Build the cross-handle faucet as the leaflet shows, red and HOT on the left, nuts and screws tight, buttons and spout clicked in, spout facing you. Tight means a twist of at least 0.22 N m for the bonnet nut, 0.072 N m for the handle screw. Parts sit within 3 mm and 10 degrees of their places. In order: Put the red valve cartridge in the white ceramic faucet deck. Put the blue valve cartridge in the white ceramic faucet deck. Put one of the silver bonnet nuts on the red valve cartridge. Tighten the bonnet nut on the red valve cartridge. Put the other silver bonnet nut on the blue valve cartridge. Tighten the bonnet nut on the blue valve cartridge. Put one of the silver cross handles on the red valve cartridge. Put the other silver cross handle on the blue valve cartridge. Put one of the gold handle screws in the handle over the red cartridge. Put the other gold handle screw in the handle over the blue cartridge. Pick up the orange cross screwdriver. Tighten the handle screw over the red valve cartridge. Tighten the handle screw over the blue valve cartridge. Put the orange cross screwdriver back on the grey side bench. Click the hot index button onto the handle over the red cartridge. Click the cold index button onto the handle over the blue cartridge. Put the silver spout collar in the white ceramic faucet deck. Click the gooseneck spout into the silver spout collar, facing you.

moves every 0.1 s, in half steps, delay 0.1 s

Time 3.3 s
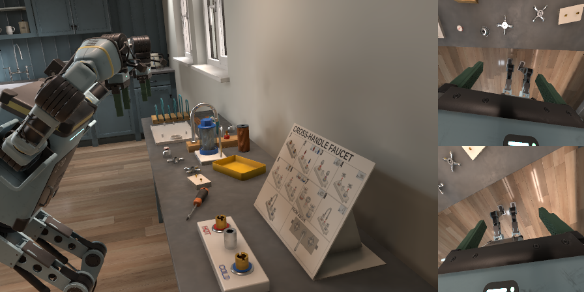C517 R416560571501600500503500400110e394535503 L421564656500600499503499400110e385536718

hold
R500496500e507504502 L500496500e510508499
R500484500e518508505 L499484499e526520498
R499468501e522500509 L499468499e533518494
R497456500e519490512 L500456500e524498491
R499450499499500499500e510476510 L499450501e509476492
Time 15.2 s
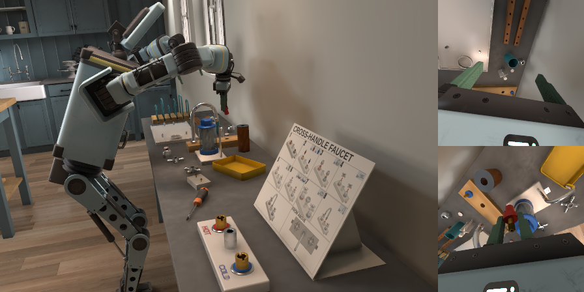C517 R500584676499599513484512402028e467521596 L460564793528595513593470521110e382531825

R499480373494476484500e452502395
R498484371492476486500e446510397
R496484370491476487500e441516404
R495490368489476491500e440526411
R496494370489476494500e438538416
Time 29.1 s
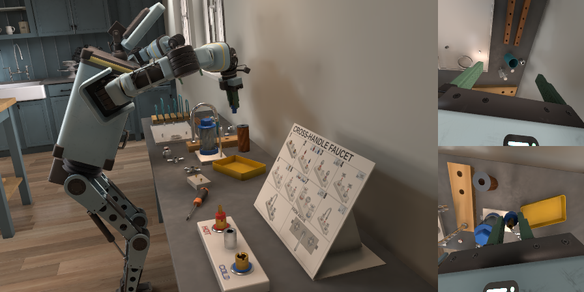C517 R511579661511599508551501414027e464524587 L460564793528595513593470521110e382531825

R485484375499524501500e448504412
R485486375497522503500
R485488375499522501500
R485490375499522501500
R485490375497524500500e439526434
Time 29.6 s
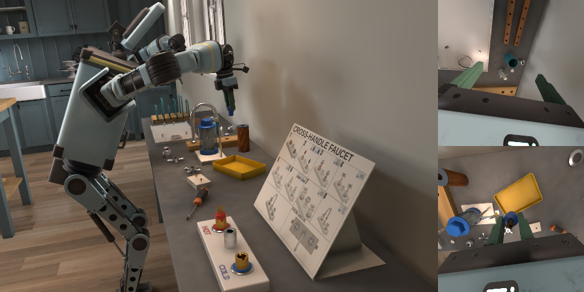C517 R507575627512599505531501405027e449529564 L460564793528595513593470521110e382531825

R485490375497524500500e437524441
R485492375499522501500
R483494376499522501500
R485494375497524500500
R485494375497522500500
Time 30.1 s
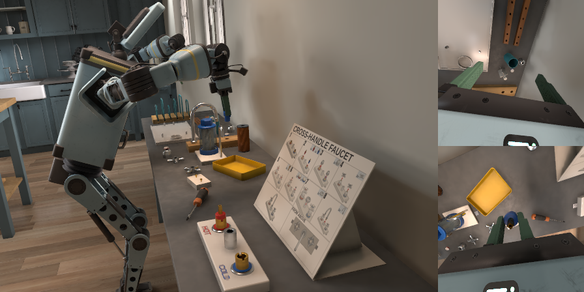C517 R503573593513599501510500401027e432539549 L460564793528595513593470521110e382531825

R485496375499522501500
R485496375499524499500
R484496373499524499500
R484496373499524499500
R485498375497524500500
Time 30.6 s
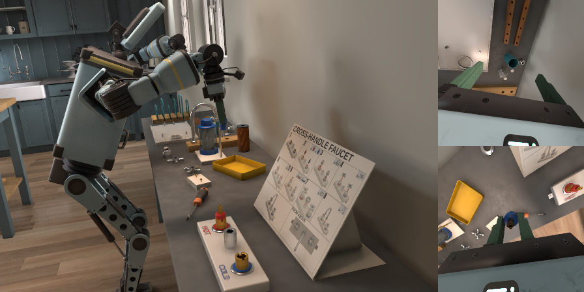C517 R499571558514599499488500401027e421548544 L460564793528595513593470521110e382531825

R485498375497524500500
R485498375499524499500
R484498373497524497500
R484498373497524497500
R486498376497526497500
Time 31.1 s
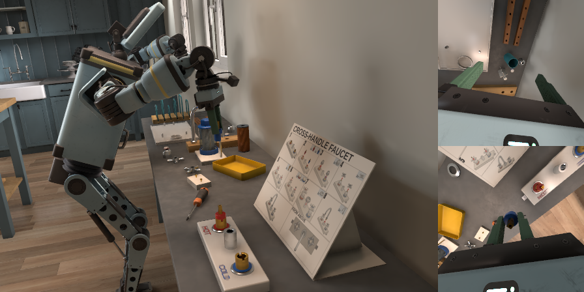C517 R495571524514599495466500406027e418549543 L460564793528595513593470521110e382531825

R486500385497526497500
R491500410496518498500
R495498439497512500500
R498498469
hold
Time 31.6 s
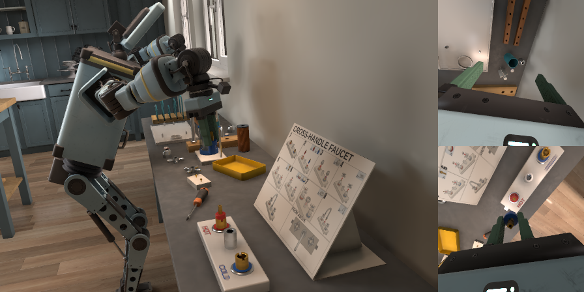C517 R492571500515599492450501413027e424544545 L460564793528595513593470521110e382531825

hold
hold
B500498500
B500495500
R501500499 B500490500
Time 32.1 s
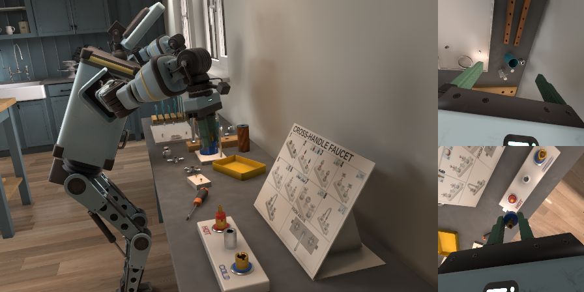C517 R492571499515599491450500413027e424544544 L461564793528595513593470521110e382531824

B501485500
B501480500
B501475500
B502472500
B502469500
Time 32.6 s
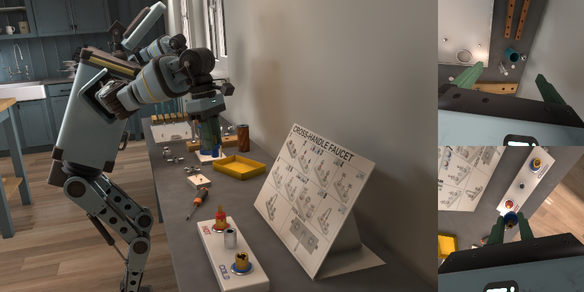C517 R495571489515599491450500413027e428544533 L463564783528595513593470521110e385531813

B502466500
B502465500
B502464500
B502464500
B502465500
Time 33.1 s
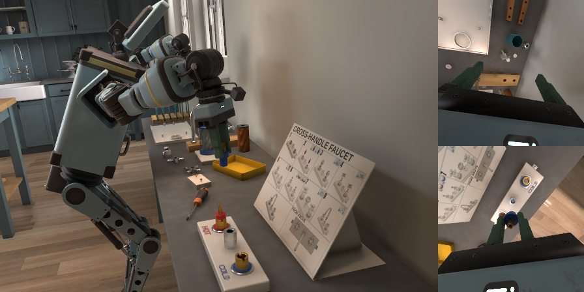C517 R500571470515599492450500413027e433544514 L469564764528595513593470521110e391531794

B501467500
B501469500
B502472500
B502476501
B501480501
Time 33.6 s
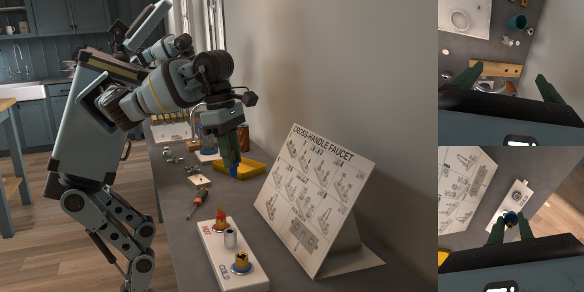C517 R505571454515599492450500413027e438544499 L474564747528595513593470521110e395531778

B501485500
B500490499
B500495500
hold
hold
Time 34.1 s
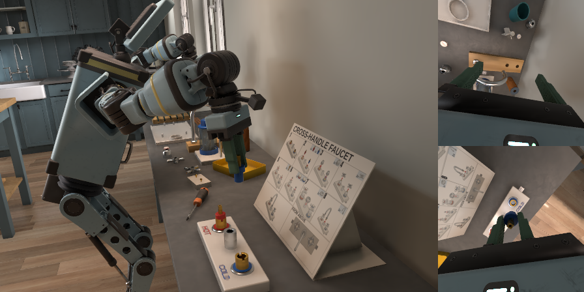C517 R507571448515599492450500413027e439544494 L475564741528595513593470521110e397531773

hold
hold
hold
hold
hold
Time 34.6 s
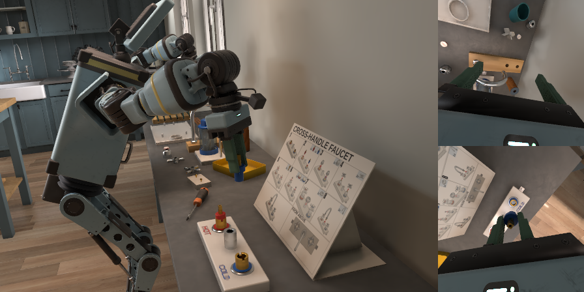C517 R507571448515599492450500413027e439544494 L475564742528595513593470521110e397531773

R500528500
R499560499
R496592496
R494614497
R494624497499500499500
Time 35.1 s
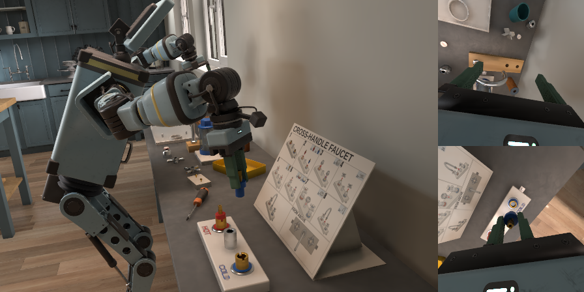C517 R507587448514599491450500413027e433550492 L475564742528595513593470521110e397531773

R494620497
R497594497
R499562499
R500530500
hold
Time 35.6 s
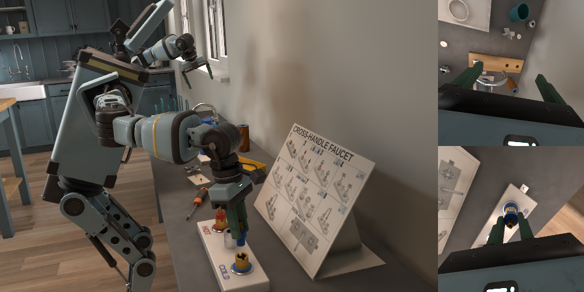C517 R506612447515599491450500413027e431553491 L475564742528595513593470521110e397531773

R500500500
hold
R500502500
R501516504
R503530506
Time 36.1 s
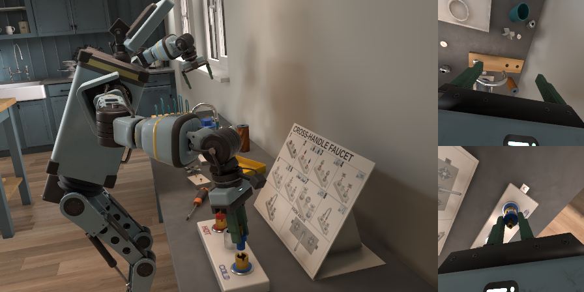C517 R506614448515599491450500413027e431553491 L475564742528595513593470521110e397531773

R501530504501500499500
R500522500
hold
R500502500
hold
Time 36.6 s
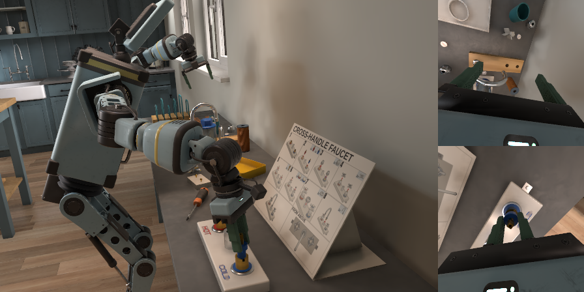C517 R506619448515599492450501413027e432554491 L475564742528595513593470521110e397531773

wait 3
R501500501
hold
hold
R501512501
R501524501
R500524500
R500516500
R500508500
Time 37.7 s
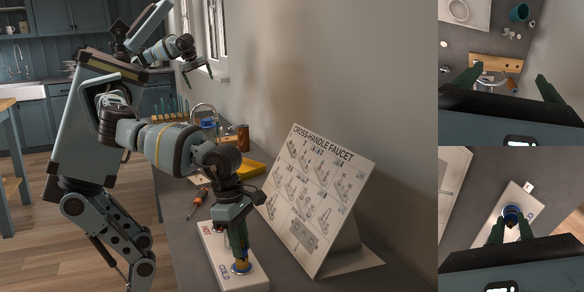C517 R506623448515599492450501413027e432554491 L475564742528595513593470521110e397531773

hold
hold
R501500501500500500520
hold
hold
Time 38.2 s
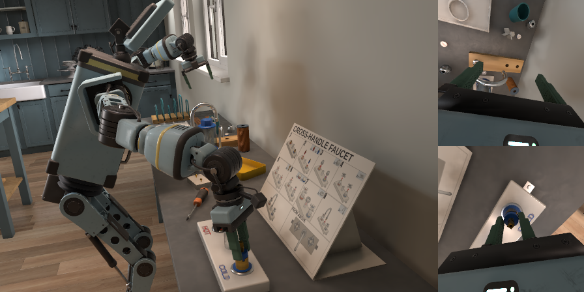C517 R506624448515598492450501413046e433554491 L475564742528595513593470521110e397531773

hold
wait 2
R499478499
R500452500
R503430509500498500500
R503416521500496500500
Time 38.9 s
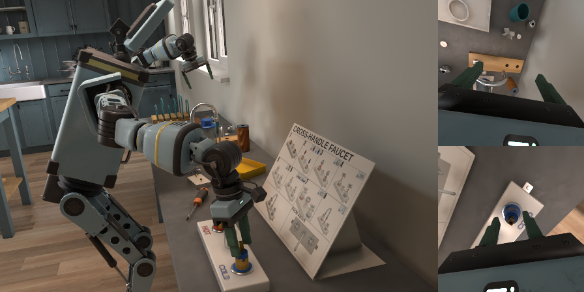C517 R506617449515598492450501413047e430553491 L475564742528595513593470521110e397531773

R505410547499490499500e472508493
R506412574499484499500e470512495
R508422594499480499500e477508496
R510432605500478497500e483502499
R510444611500478497500e493502498
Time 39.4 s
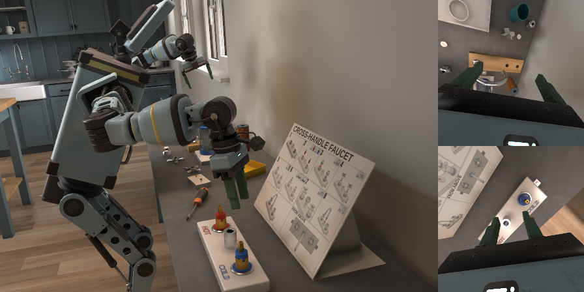C517 R508593466518598492462500407047e423555489 L475564742528595513593469521110e397531773

R510452616500478497500e503500500
R510458619499478499500e510498502
R511460621500480497500
R511464624500480497500
R511468624499478499500
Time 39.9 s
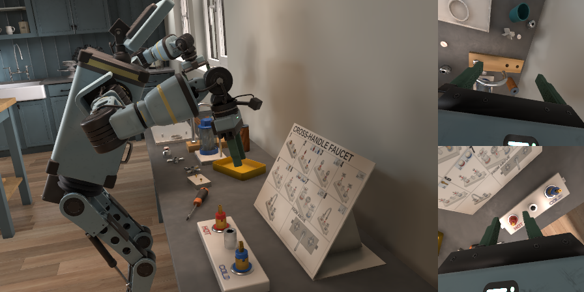C517 R510580498523597495481499402047e426554490 L475564742528595513593470521110e397531773

R512468625499478499500
R511472626500478497500
R509472625500478497500
R510472622499478499500
R511474624497478497500e560462529
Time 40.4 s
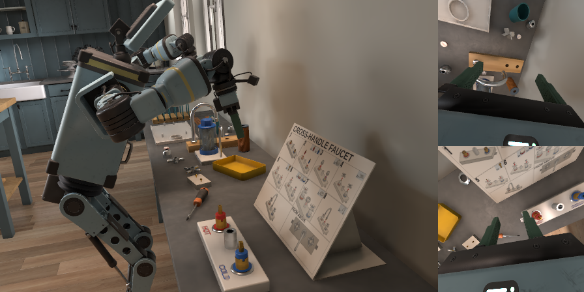C517 R512572532526596497501497400047e440546494 L475564742528595513593470521110e397531773

R511476624497478494500e561456533
R510474622497478494500e564454539
R507478613497478497500
R507484589499482499500
R506490560500490497500
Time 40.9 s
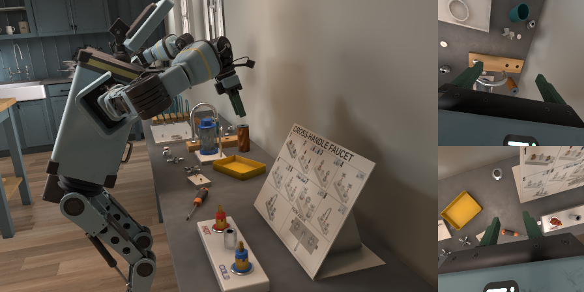C517 R514565565530595500521493403047e456535505 L475564742528595513593470521110e397531773

R503494527500496497500
R501498507
R500500500
hold
hold
B501503500
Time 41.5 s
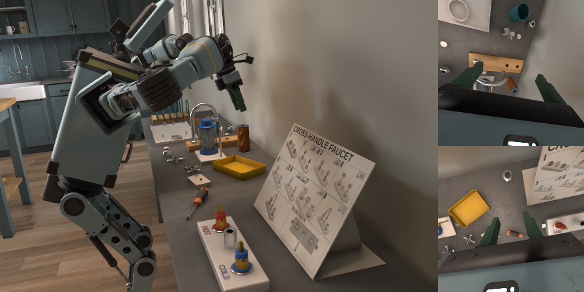C517 R515564570531595500524492403047e458534506 L475564742528595513593470521110e397531773

B503509500
B506515500
B508521500
B509526500
B510529499
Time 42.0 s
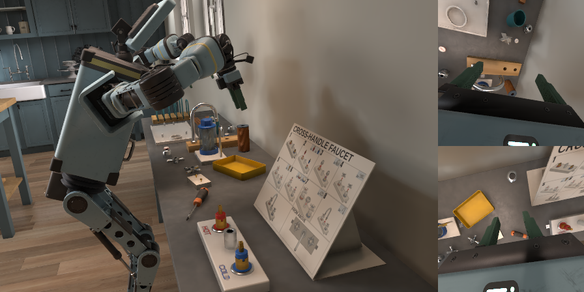C517 R516564579531595500524493403047e459534516 L476564751528595513593470521110e398531783

B512532499
B513534500
B513534500
B512534500
B511532500
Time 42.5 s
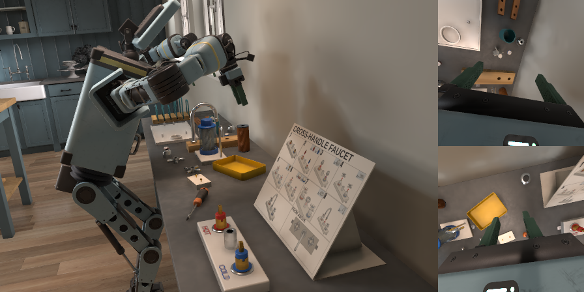C517 R518564599531595500524492403047e462534535 L479564771528595513593470521110e400531802

B511529500
B510525500
B508521499
B505516499
B503510500
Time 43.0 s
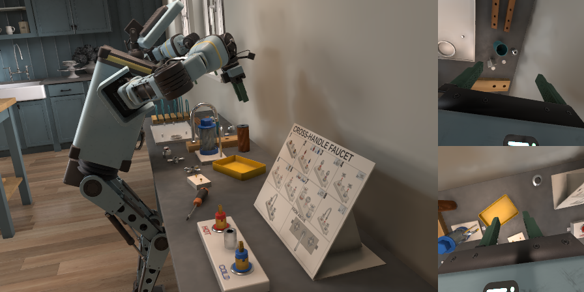C517 R520564613531595500524492403047e463534549 L481564785528595513593470521110e402531816

hold
hold
hold
hold
hold
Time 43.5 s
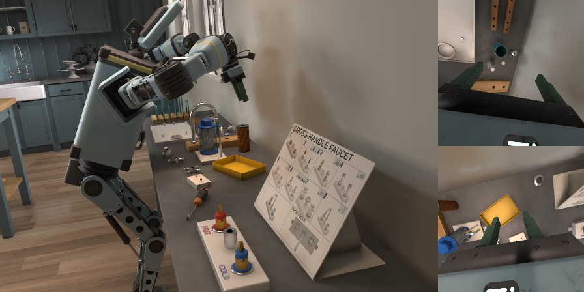C517 R520564613531595500524492403047e463534550 L481564785528595513593470521110e402531817

L513520502503520506500
L528544501508542512460
L547574503512560516460
L561596504513574520464
L566608504512578522500e561518484
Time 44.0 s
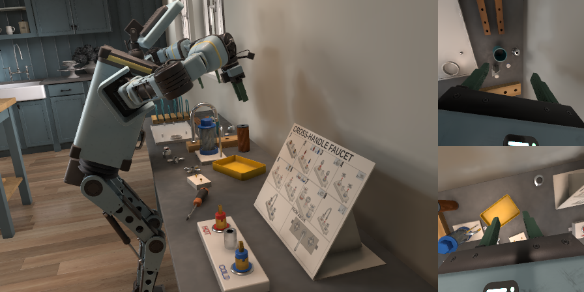C517 R520564613531595500524492403047e463534550 L490579786521597510596481477073e411534816

L565610502509578519500
L564610504506574516500
L561614504505572514500
L555614503504568513500
L547610503504560510500e558542468
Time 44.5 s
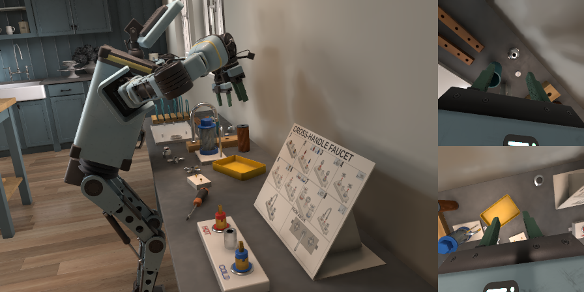C517 R520564614531595500524492403047e463534550 L507610787510599504559498420066e430544809

L531588501503540506500
L514560501501520501500
L506530500500506500500
hold
L500500500
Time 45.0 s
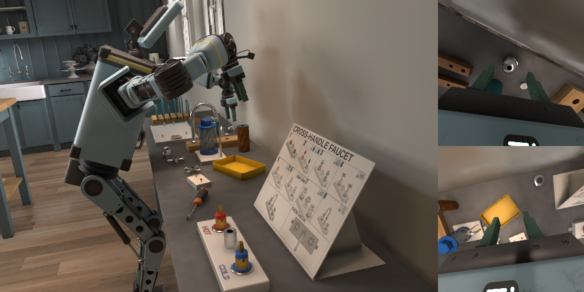C517 R520564614531595500524492403047e463534550 L511624787508600504543500410066e436550805

hold
L499504501
L497520500500494500500
L494538500500488500500
L496548501500488500500
L496550501500492500500
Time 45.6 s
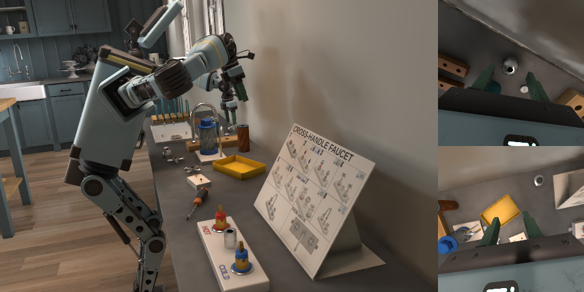C517 R520564614531595500524492403047e463534550 L510631787507600504549500413066e436553804

L497544500
L500536500
L501520501
L500508500
hold
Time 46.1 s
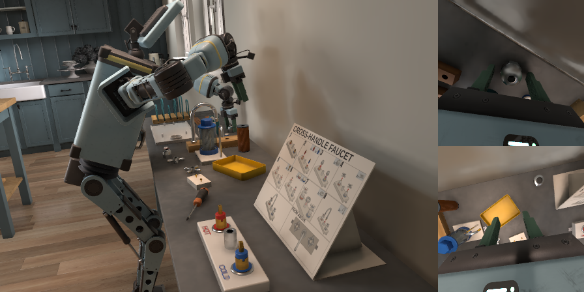C517 R520564614531595500524492403047e463534550 L510639788507600504550500413066e437557803

L500500500500500500460
L500500500500500500460
L500500500500500500460
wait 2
L500500500500500500460
L500500500500500500460
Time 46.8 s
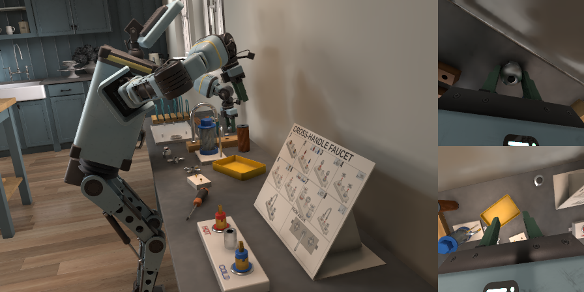C517 R520564614531595500524492403047e463534550 L510639788507600504550500413041e437557803

L500500500500500500490
L500500500500500500490
L500500500500500500490
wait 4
L500478500
L500454500
L500424500e490460510
L499404501e485450511
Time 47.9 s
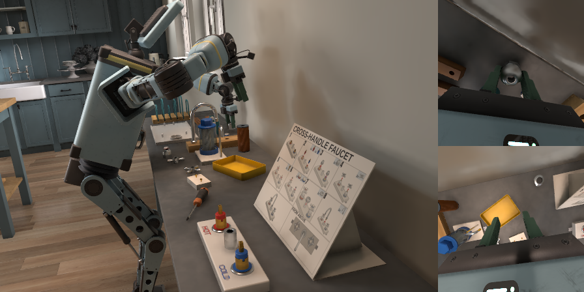C517 R520564614531595500524492403047e463534550 L510630788508600504550500413041e435552805

L500396500
L500402497
L500426500
L500452500
L500478500
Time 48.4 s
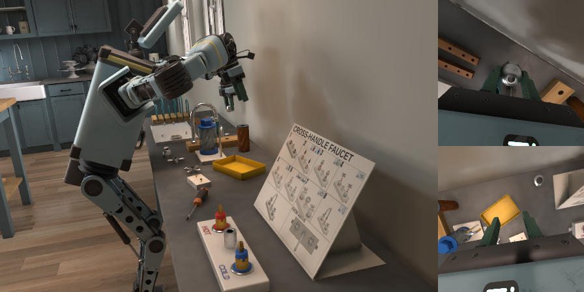C517 R520564614531595500524492403047e463534550 L510607788507600504550500413041e433543806

hold
L500500500
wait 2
B500499500
B500497500
B499495500
B499493500
